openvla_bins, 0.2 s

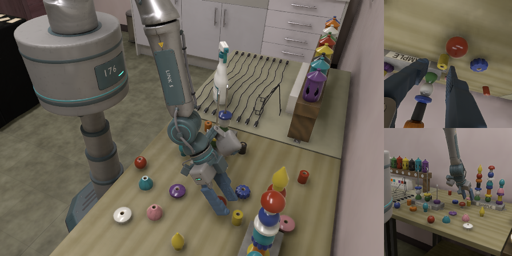R 107 196 811, 51 81 31, 47 -56 69, 42. Base. Camera 731, 0 -78 -62

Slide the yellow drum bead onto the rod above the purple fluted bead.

138 143 135 128 128 128 120 128 128 128
